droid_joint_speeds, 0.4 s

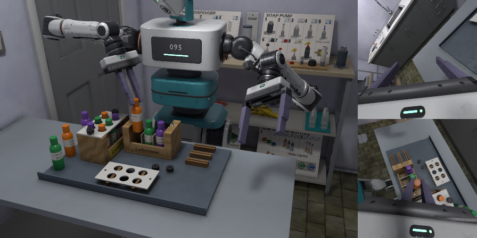R joints 115 50 -93 127 -78 64 21, 397 -67 1054, 26 44 -86, 85 -52 -1, 22. L joints 18 57 8 129 -132 83 -12, 526 374 1054, 82 0 -57, -37 -76 -53, 128. Torso joints 341. Base. Camera 1412 439 1541, -85 -29 -45, -31 95 -2

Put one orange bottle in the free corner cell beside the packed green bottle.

[-0.24, 0.02, -0.29, 0.14, -0.48, -0.28, 0.13, 1.00, 0.00, 0.00, 0.00, 0.00, 0.00, 0.00, 0.00, 0.00, -0.001, 0.000, 0.000, 0.000]
